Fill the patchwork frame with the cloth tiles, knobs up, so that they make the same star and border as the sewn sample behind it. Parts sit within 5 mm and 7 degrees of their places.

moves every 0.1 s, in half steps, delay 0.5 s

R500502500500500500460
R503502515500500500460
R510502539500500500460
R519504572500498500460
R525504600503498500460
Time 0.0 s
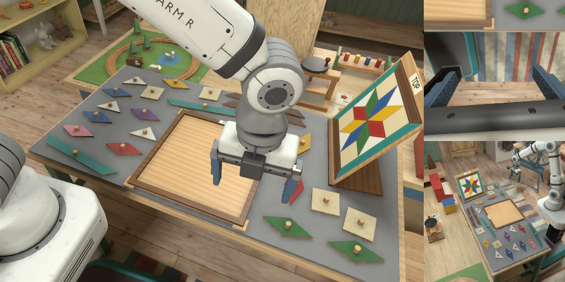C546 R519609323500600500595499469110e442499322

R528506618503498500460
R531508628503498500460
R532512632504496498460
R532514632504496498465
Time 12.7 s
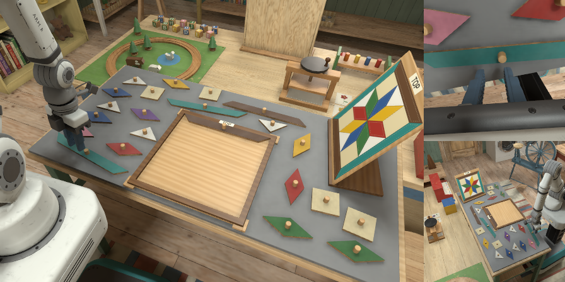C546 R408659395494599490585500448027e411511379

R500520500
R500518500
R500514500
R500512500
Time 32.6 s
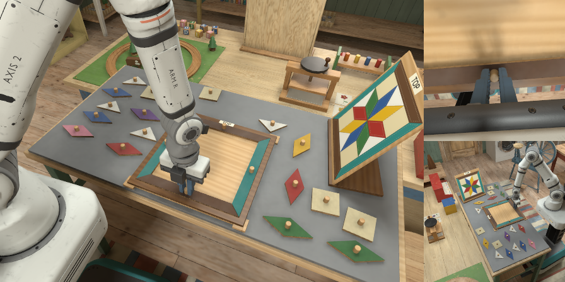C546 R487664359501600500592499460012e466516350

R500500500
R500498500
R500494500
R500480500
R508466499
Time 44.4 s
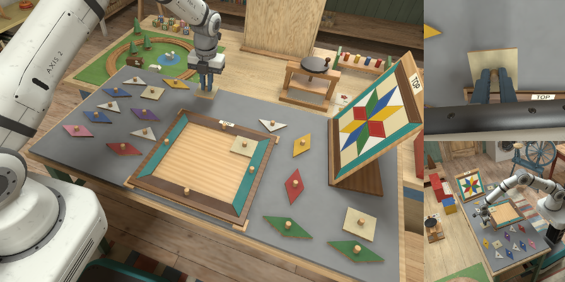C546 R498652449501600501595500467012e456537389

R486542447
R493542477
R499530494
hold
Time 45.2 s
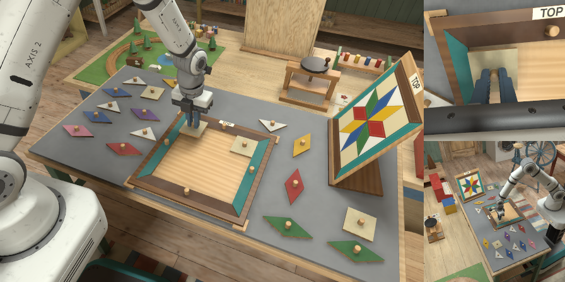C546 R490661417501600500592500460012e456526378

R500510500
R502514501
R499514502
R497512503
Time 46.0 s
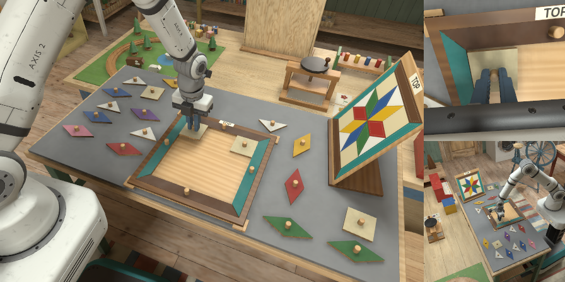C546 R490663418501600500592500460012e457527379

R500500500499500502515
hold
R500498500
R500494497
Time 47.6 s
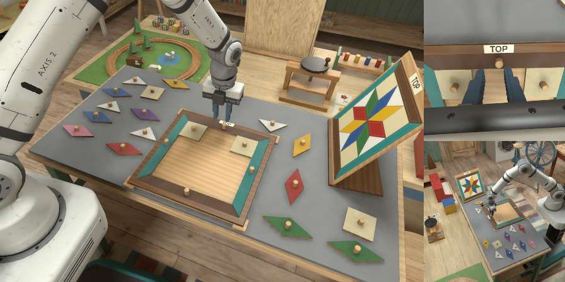C546 R522654422500600500595500470027e468534376

R561516508500496497500
R532518505
R512514502
hold
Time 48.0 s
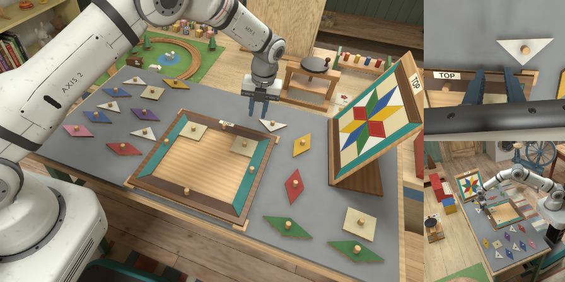C546 R545655425500600500597500476027e481551376

hold
hold
R500514500500498500497
R500528500
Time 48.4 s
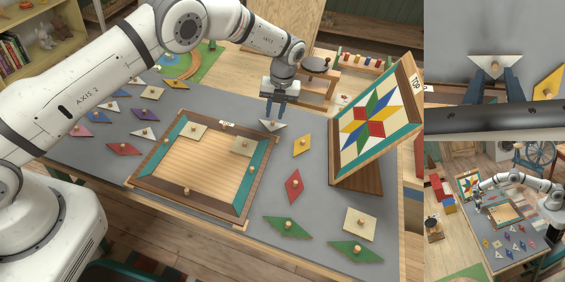C546 R554657426501600500597499477027e485560377

R500534500500500500497
R500528500
R498522499500500500497
R500516500
R500510500500500500497
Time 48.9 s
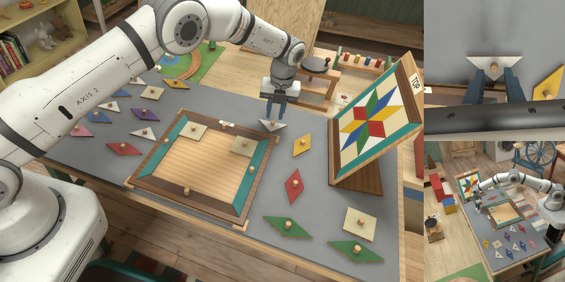C546 R554660426501600500598499478024e486561378

R500506500
R500504500500500500497
hold
R500502500500500500497
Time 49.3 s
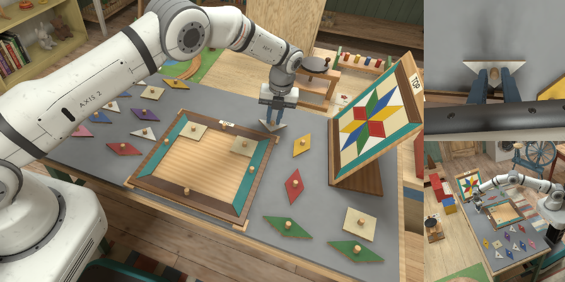C546 R554664426501600500598499478019e487564378

hold
R498502499500500500497
hold
R500492500500500500494
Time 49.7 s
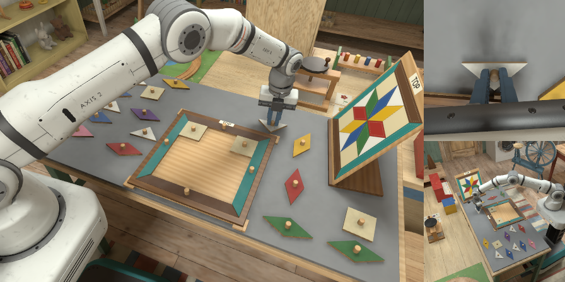C546 R554665426501600500598499478013e487564378

R500470500500500500494
R484448495500502500494
R450434485
R412446475500504500500
R383470467500508500500
R368494463499510502500
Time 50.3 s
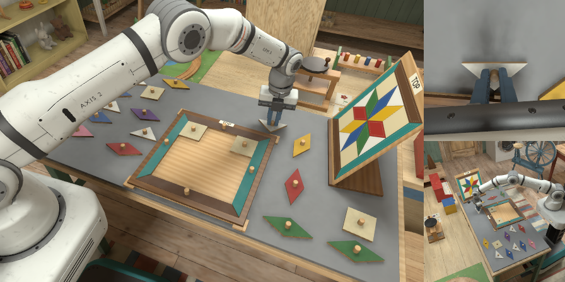C546 R554663426501600500598499478012e486563378

R367502461499510502500
R380512464499508502500
R400528471499506502500
R435542481
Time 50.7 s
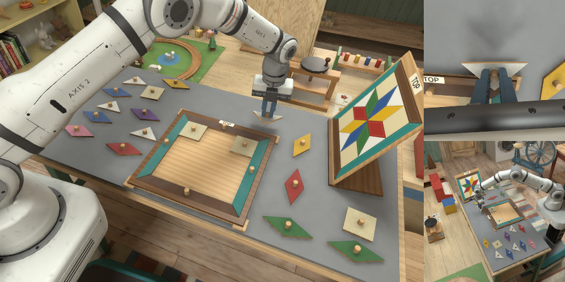C546 R539652421502600500597499475012e477542375

R471544492
R493532497
R500516500
hold
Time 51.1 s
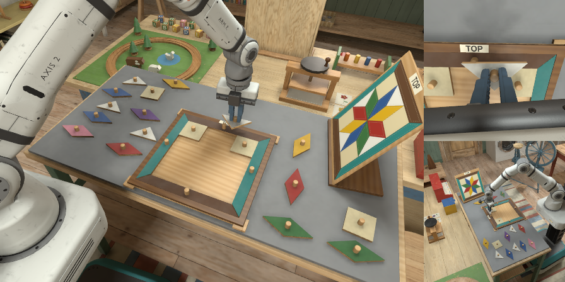C546 R517653415501600500595499470012e466529373

R500502500
hold
hold
R500506500500502500500
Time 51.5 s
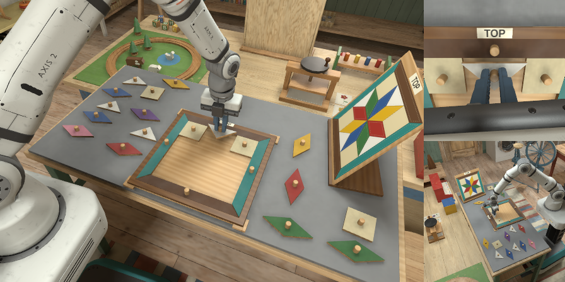C546 R511660414501600499595499469012e467531375

R500510500
R500514500
R502514501
R502512501
R503510503
hold
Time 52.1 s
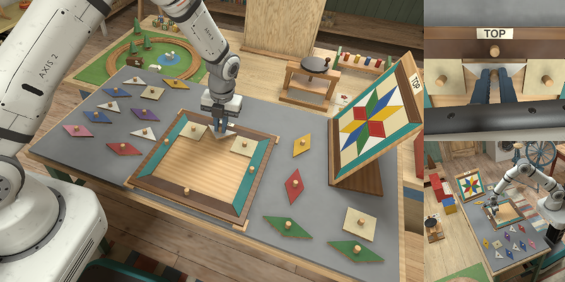C546 R511661414501600499595499468012e467532375

hold
hold
R500500500500500500515
hold
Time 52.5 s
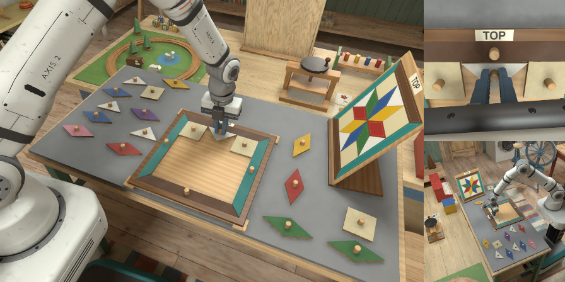C546 R511663414501600499595499468012e468533376

R500498500
R500494500
R497478500
R491464505500498500500
R457460527500494500500
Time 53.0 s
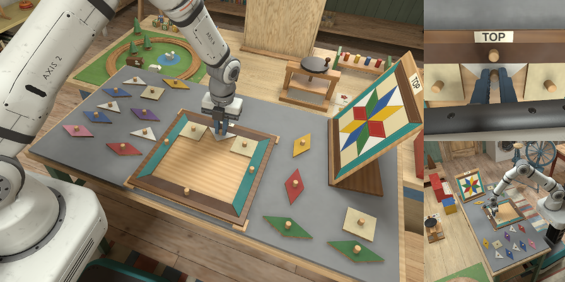C546 R511663414501600499595499468017e468533376

R420470548500490500500
R390484566500486500500
R381496571500484500500
R378502574500482500500
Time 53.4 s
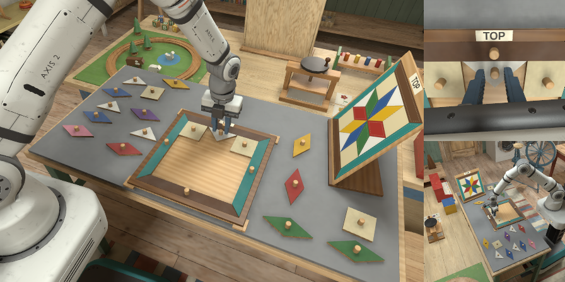C546 R511659414501600500595499468027e466530375

R378502574502480501500
R378502574502478501500
R378502574502476501500
R377502576502476501500
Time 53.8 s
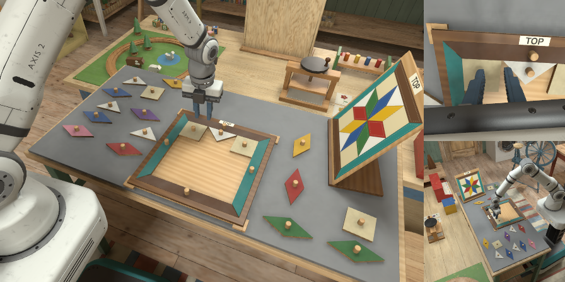C546 R488655428501600499598499478027e454526380

R377502576502478501500
R377502573499478502500
R380502572499478502500
R380502572502480501500
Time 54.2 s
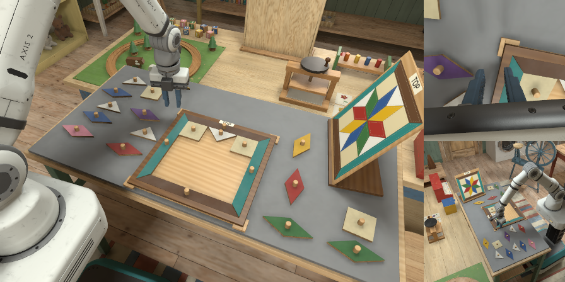C546 R466655441501600500600499492027e440526388

R384502571502484501500
R397504561502488501500
R419508550502490501500
R448516533502494501500
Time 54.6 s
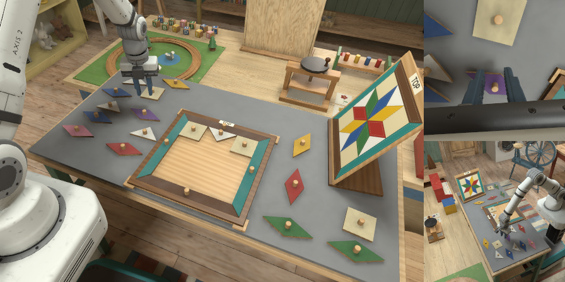C546 R438655458501600500600499510027e426528396

R472520519502496501500
R489516507
hold
R500502497500500500500
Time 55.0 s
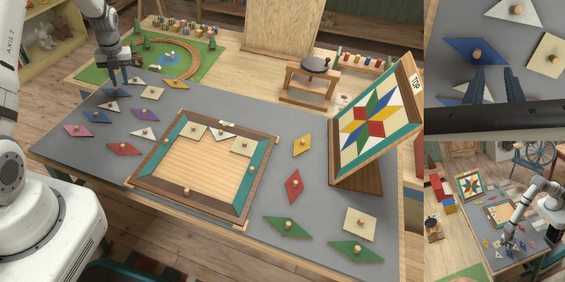C546 R419655470501600500598499518027e415533402

R501502498
hold
R500508500500500500497
R500522497
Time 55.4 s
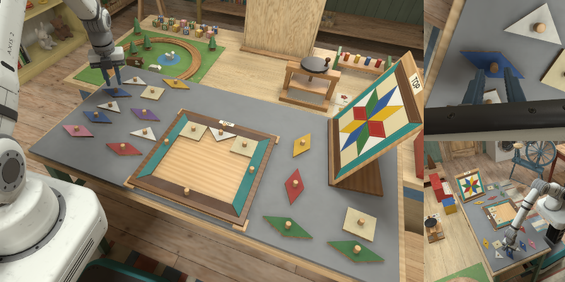C546 R416658471500600501598500519027e413536404

R500530497500500500497
R501530498500500500497
R500524500500500500497
R500520500500500500497
R500514500500500500497
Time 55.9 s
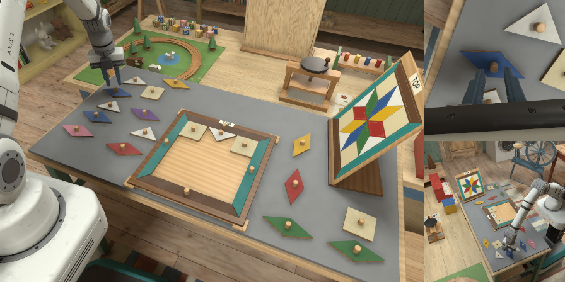C546 R417659471500600501598499519024e413537404

R500508500500500500497
R500504500500500500497
R500502500500500500497
R500502500500500500497
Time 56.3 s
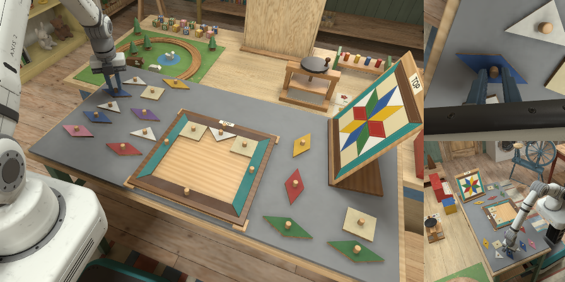C546 R417664471500600500598500519018e413540406

hold
R500502500500500500497
R500500500500500500493
R500484500500500500494
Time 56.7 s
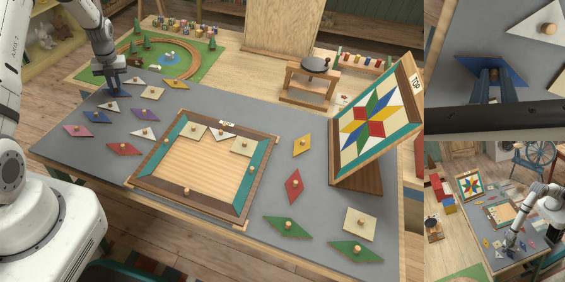C546 R417665471500600500598500519013e413541407

R503462497500502500494
R522442482500506500500
R545436464500512500500
R574454444500524500500
R592480428500532500500
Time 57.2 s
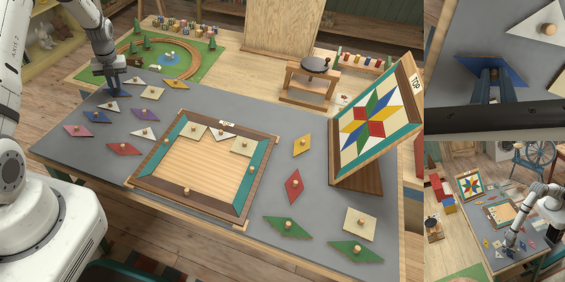C546 R417664471500600500598500519012e413540406

R604498419500540500500
R605502418500546500500
R605502418498550499500
R605502418498552499500
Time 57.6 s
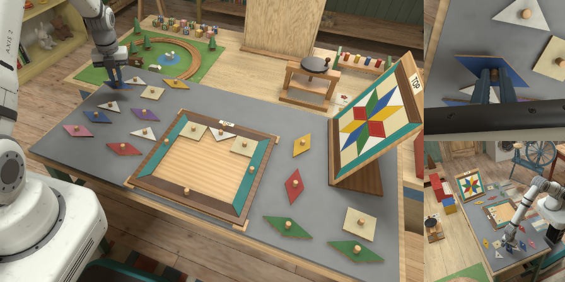C546 R425653465500600501599500510012e417530399

R605502418498552499500
R604502419500554500500
R604502419500554500500
R604502419498554499500
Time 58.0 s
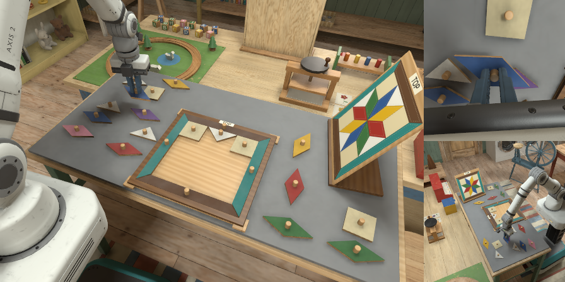C546 R449652446500600501597500475012e429524391

R605502418498550499500
R604502419498546499500
R603504421500542500500
R596508426500536500500
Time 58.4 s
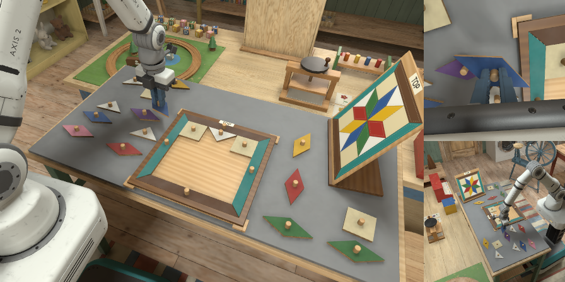C546 R470652430500600501581501441012e441521382

R577524439498528499500
R555536457498520499500
R529542477
R512536492
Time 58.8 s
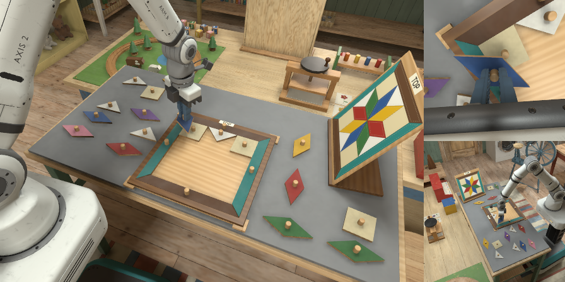C546 R488652415500600501561500420012e453520374

R500522500
hold
hold
hold
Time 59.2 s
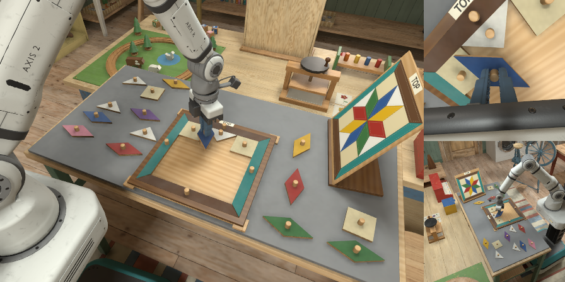C546 R501659406500600500548500412012e462524371

hold
R500504500
R500508500
R500514500
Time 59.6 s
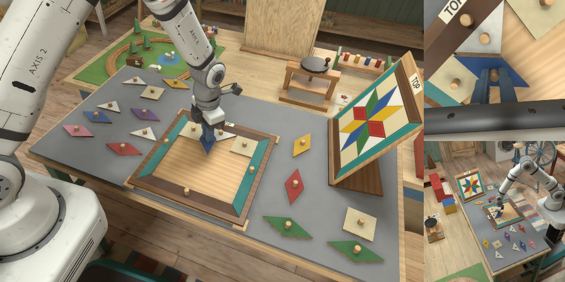C546 R501661406500600500548500412012e463526372

R500516500
R499514502
R499510504
hold
hold
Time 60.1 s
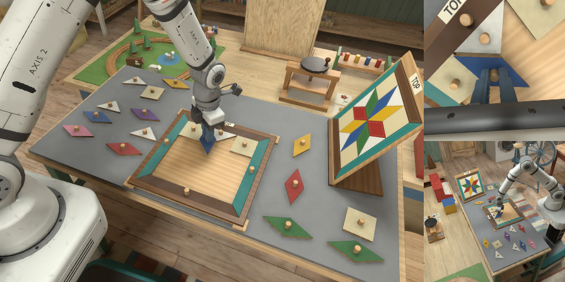C546 R501662406500600500548500412012e464526372

hold
R500500500500500500515
R500498500
R500498500
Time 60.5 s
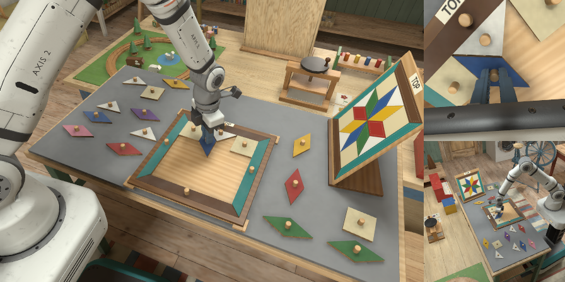C546 R501664406500600500548500412012e464528373

R500494500
R500482500
R508468499500496500500
R541462497500482500500
R579466497500466500500
R612482495500450500500
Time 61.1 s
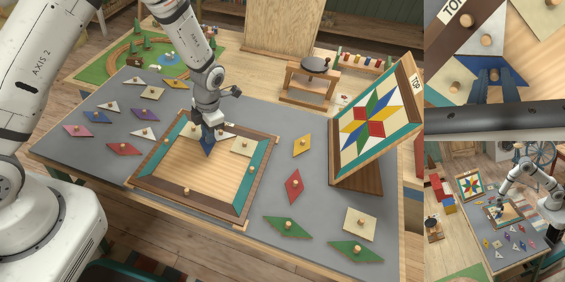C546 R501663406500600500548500412027e464527373

R626496494500436500500
R632502493500428500500
R633502494501422498500
R633502494501420498500
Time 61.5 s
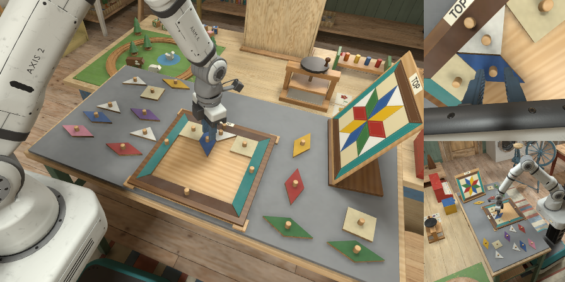C546 R506656406501600500555500417027e464525369

R630502495500420497500
R629504494498426499500
R622504496498436499500
R606506496501450498500
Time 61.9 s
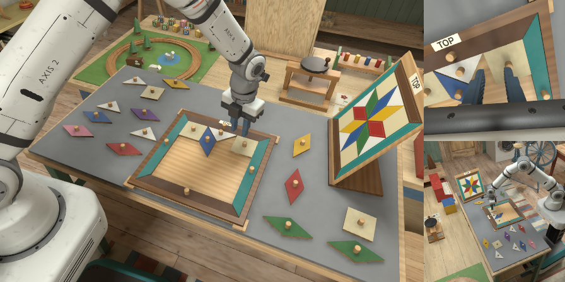C546 R534655405500600500589500455027e477535367

R585510497501464498500
R552514499501478498500
R528518500501488498500
R512514502
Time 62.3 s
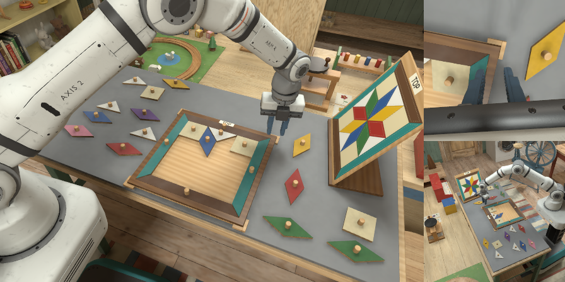C546 R557654404500600499600500499027e489552366

R503508500
hold
hold
hold
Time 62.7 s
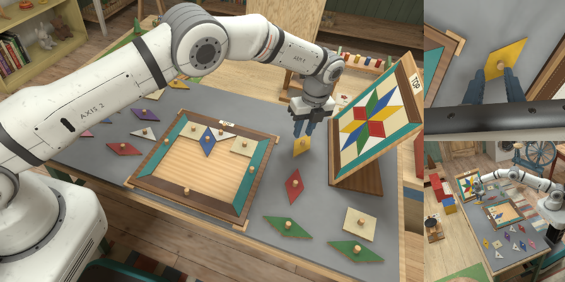C546 R572656403500600500598500522027e495565365

R496490505
R486480511500502500500
R457482534500506500500
R426494556500510500500
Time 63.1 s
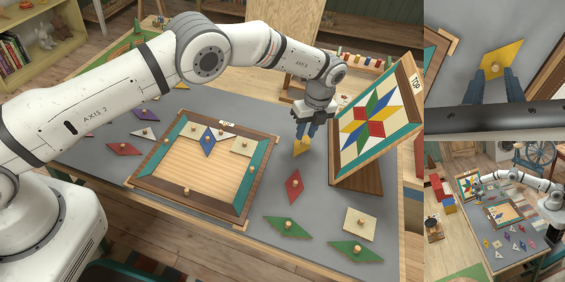C546 R573658403500600500597499523027e495566365

R406500575498514499500
R396500581500518500500
R395502582500520500500
R395502582499520502500
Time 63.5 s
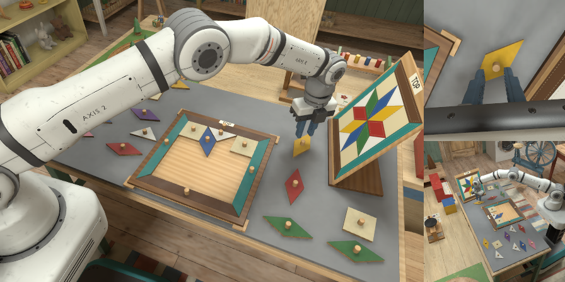C546 R571655405501600500597499522027e493562366

R395502582499520502500
R394502584502522501500
R395502582502522501500
R395502582502524501500
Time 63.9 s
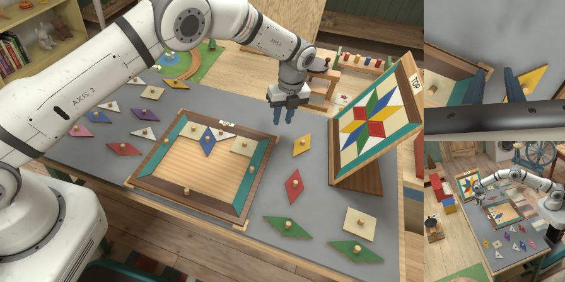C546 R550654422501600500599499510027e483551375

R395502582500524500500
R395502582500524500500
R395500582500522500500
R395502582502522501500
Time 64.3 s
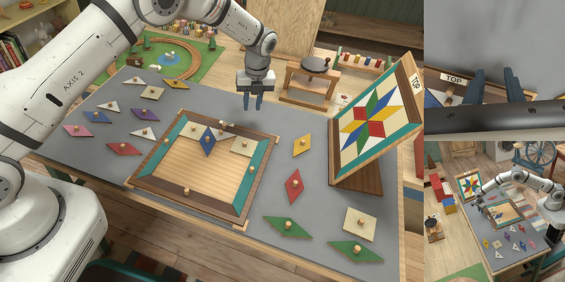C546 R531655437501600500600499497027e472547384

R395502582502520501500
R395502582500520503500
R398502582499518502500
R401504577500514500500
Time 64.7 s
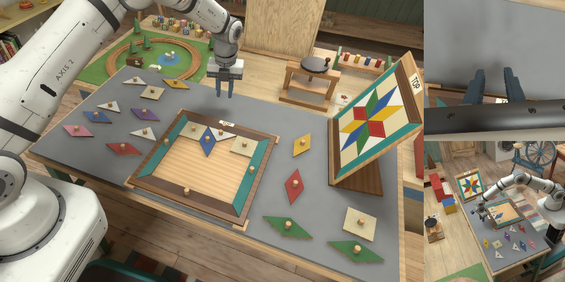C546 R509655454501600500598499480027e460546393

R416506566500510500500
R433508551502508501500
R458514533502506501500
R478518518
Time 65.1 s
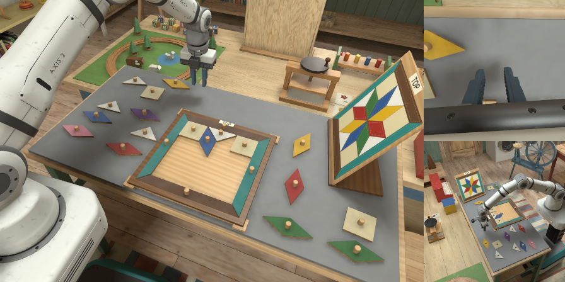C546 R486655472501600500594499465027e449549402

R492516507500502500500
hold
hold
hold
